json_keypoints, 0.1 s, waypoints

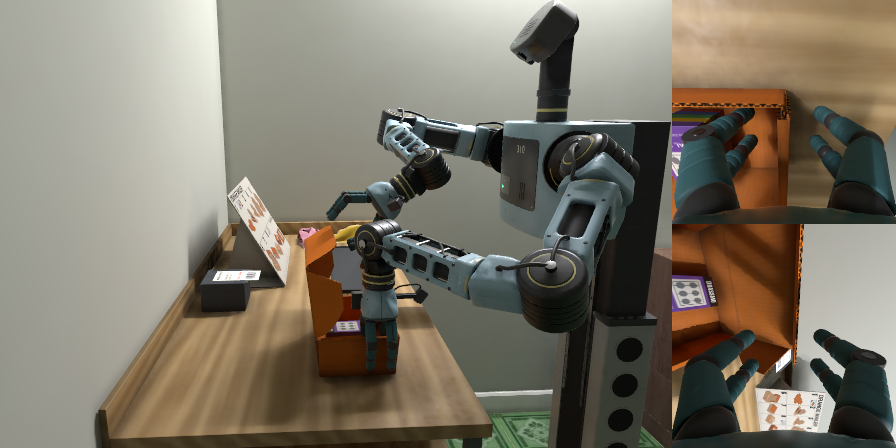R 496 41 247, 83 4 -56, 56 3 83, 60, tips 19 -38 131, 19 39 131, -19 39 131, -19 -38 131. L 441 206 44, 0 0 -100, -3 100 0, 61, tips 19 38 131, 19 -38 131, -19 -38 131, -19 38 131. Base. Camera 547 1083 490, -3 -98 -22, -100 3 -1
{"right": {"points": [396.7, 36.2, 313.9, 473.8, 39.9, 213.6, 518.6, 42.4, 280.4], "thumb": [18.7, -38.0, 131.1], "index": [18.6, 38.7, 131.2], "middle": [-18.6, 38.6, 131.1], "ring": [-18.6, -37.8, 131.1]}, "left": {"points": [441.2, 206.2, 163.8, 439.7, 245.9, 43.6, 442.5, 165.4, 44.0], "thumb": [18.6, 38.4, 130.9], "index": [18.6, -38.4, 130.9], "middle": [-18.6, -38.5, 131.1], "ring": [-18.6, 37.7, 131.1]}, "base": [0.0, 0.0, 0.000]}

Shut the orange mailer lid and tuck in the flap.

{"right": {"points": [393.7, -28.7, 327.8, 458.2, 1.0, 222.9, 507.3, 9.0, 286.4], "thumb": [18.7, -38.2, 131.1], "index": [18.6, 38.6, 131.3], "middle": [-18.6, 39.3, 131.1], "ring": [-18.6, -37.7, 130.7]}, "left": {"points": [443.4, 214.9, 233.6, 441.9, 255.1, 113.5, 444.8, 173.8, 113.8], "thumb": [18.6, 39.8, 130.4], "index": [18.6, -38.4, 131.4], "middle": [-18.6, -38.4, 131.5], "ring": [-18.6, 39.7, 130.6]}, "base": [-0.1, 0.2, 0.000]}
